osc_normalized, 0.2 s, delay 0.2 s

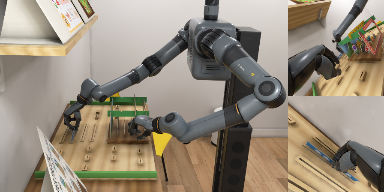R 673 30 34, -10 -2 -99, 99 13 -10, 0, tips 17 37 124, 24 51 122, 6 50 119, -12 33 67. L 356 265 122, 43 -31 -85, -69 49 -53, 15, tips 17 -29 123, 25 -61 125, 6 -61 125, -12 -33 68. Base. Camera 301 1515 704, 2 -95 -31, -100 -3 3

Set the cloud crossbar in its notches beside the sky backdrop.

[-0.042, -0.004, 0.152, 0.000, 0.000, 0.000, 0.99, 0.000, 0.000, 0.000, 0.000, 0.000, 0.000, 0.000, 0.000, 0.000, 0.000, 0.000, 0.000, 0.000, 0.000, 0.000, 0.000, 0.000, 0.000, 0.68, 0.000, 0.000, 0.000, 0.000, 0.000, 0.000, 0.000, 0.000, 0.000, 0.000, 0.000, 0.000, 0.000, 0.000, 0.000]
